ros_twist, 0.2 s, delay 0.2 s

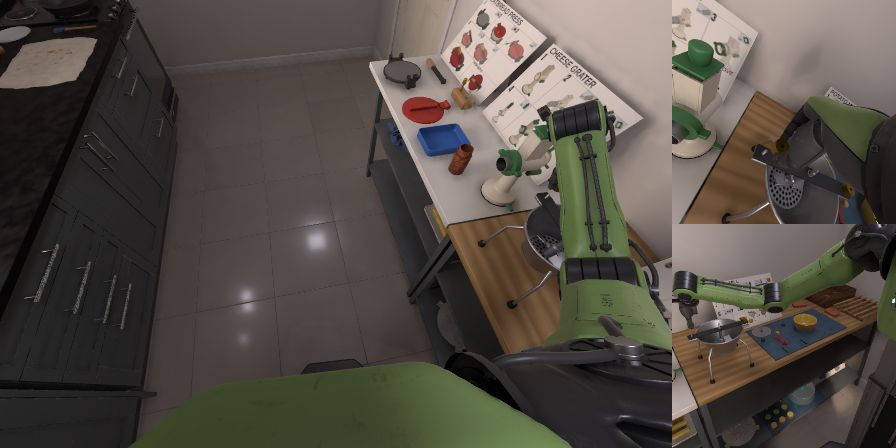R 489 -587 1119, 0 -6 -100, -4 -100 6, 11, tips 15 29 125, 16 64 125, 7 45 63, -11 43 56. Base. Camera 119 -8 1633, 52 -5 -85, -10 -99 0

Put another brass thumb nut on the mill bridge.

twist: {linear: {x: 0.002, y: -0.002, z: -0.024}, angular: {x: 0.02, y: 0.01, z: -0.02}}
gripper: {position: 0.000}
thumb: {thumb_x: 0.000, thumb_y: 0.000, thumb_z: 0.000}
index: {index_x: 0.000, index_y: 0.000, index_z: 0.000}
middle: {middle_x: 0.000, middle_y: 0.000, middle_z: 0.000}
ring: {ring_x: 0.000, ring_y: 0.000, ring_z: 0.000}
cmd_vel: {linear: {x: 0.000, y: 0.000}, angular: {z: 0.00}}
